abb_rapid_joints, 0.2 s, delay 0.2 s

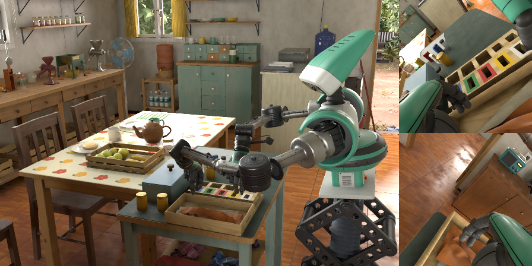R joints 85 8 -85 98 81 -58 -4, 351 194 927, 1 -1 -100, -5 100 -1, 41, tips 15 19 124, 24 75 126, 6 75 126, -10 40 66, -22 39 59. L joints 77 55 -71 82 112 -74 -66, 528 223 910, -1 -1 -100, -5 100 -1, 41, tips 15 -19 124, 23 -75 125, 6 -75 125, -10 -40 66, -21 -39 60. Torso joints 241. Base. Camera -79 1595 1594, 38 -88 -29, -92 -39 -2
T_ROB_R: MoveAbsJ [85.5,8.4,-85.0,98.4,81.0,-58.4,-4.4], vmax, fine, tool0;
T_ROB_R: g_MoveTo 40.6;
T_ROB_R: Set_thumb [14.6,19.1,124.3];
T_ROB_R: Set_index [24.1,74.8,125.9];
T_ROB_R: Set_middle [6.5,74.7,125.5];
T_ROB_R: Set_ring [-9.8,40.2,66.1];
T_ROB_R: Set_little [-21.7,39.3,59.0];
T_ROB_L: MoveAbsJ [77.3,54.9,-70.7,82.3,112.4,-74.4,-65.9], vmax, fine, tool0;
T_ROB_L: g_MoveTo 41.2;
T_ROB_L: Set_thumb [15.2,-19.0,124.2];
T_ROB_L: Set_index [23.3,-75.0,125.0];
T_ROB_L: Set_middle [6.4,-75.3,125.0];
T_ROB_L: Set_ring [-9.9,-40.2,66.4];
T_ROB_L: Set_little [-20.8,-38.8,59.7];
Set_torso [241.5];
Set_base [0.0,0.0,0.0];

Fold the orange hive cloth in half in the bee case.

T_ROB_R: MoveAbsJ [82.5,0.8,-86.8,86.3,80.1,-55.7,-9.7], vmax, fine, tool0;
T_ROB_R: g_MoveTo 37.9;
T_ROB_R: Set_thumb [14.5,19.4,124.3];
T_ROB_R: Set_index [24.1,72.8,125.9];
T_ROB_R: Set_middle [6.5,73.0,125.5];
T_ROB_R: Set_ring [-9.9,40.1,65.5];
T_ROB_R: Set_little [-21.2,39.6,58.3];
T_ROB_L: MoveAbsJ [78.5,51.6,-70.4,77.7,111.5,-74.9,-64.9], vmax, fine, tool0;
T_ROB_L: g_MoveTo 41.7;
T_ROB_L: Set_thumb [15.3,-18.1,124.0];
T_ROB_L: Set_index [23.3,-75.1,125.0];
T_ROB_L: Set_middle [6.3,-75.4,124.7];
T_ROB_L: Set_ring [-10.0,-41.0,66.0];
T_ROB_L: Set_little [-20.5,-38.9,59.7];
Set_base [0.0,-0.1,0.0];
